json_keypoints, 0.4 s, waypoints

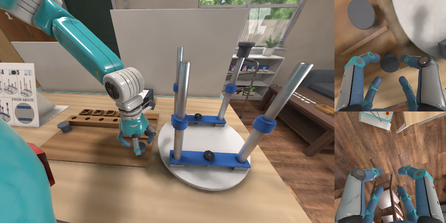R 302 -399 1181, 1 0 -100, 87 -49 1, 46, tips 0 -30 123, 29 0 123, 0 29 123, -29 0 123. L 283 289 851, 1 1 -100, 76 -65 0, 56, tips 0 35 123, 35 0 124, 0 -35 123, -35 0 124. Base. Head 38 36. Camera 145 54 1169, 64 50 -59, 62 -79 0
{"right": {"points": [300.5, -399.4, 1300.9, 272.8, -383.2, 1180.7, 330.3, -415.6, 1181.2], "thumb": [0.0, -29.9, 123.4], "index": [29.5, 0.0, 123.2], "middle": [0.0, 29.5, 123.1], "ring": [-29.4, 0.0, 123.4]}, "left": {"points": [281.7, 287.5, 971.1, 312.0, 263.9, 851.2, 254.0, 313.6, 851.1], "thumb": [0.0, 34.9, 122.8], "index": [34.9, 0.0, 123.6], "middle": [0.0, -34.9, 122.9], "ring": [-35.0, 0.0, 123.7]}, "base": [0.0, 0.0, 0.000], "head": [0.663, 0.629]}

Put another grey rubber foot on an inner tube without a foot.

{"right": {"points": [300.5, -399.6, 1301.0, 272.7, -383.5, 1180.7, 330.2, -416.0, 1181.2], "thumb": [0.0, -30.0, 122.9], "index": [30.0, 0.0, 123.3], "middle": [0.0, 30.2, 123.5], "ring": [-29.9, 0.0, 123.4]}, "left": {"points": [281.2, 287.6, 933.1, 312.0, 264.3, 813.2, 253.6, 313.9, 813.0], "thumb": [0.0, 34.3, 123.7], "index": [34.5, 0.0, 123.5], "middle": [0.0, -35.4, 123.7], "ring": [-34.6, 0.0, 123.6]}, "base": [-0.3, 0.0, -0.001], "head": [0.657, 0.629]}
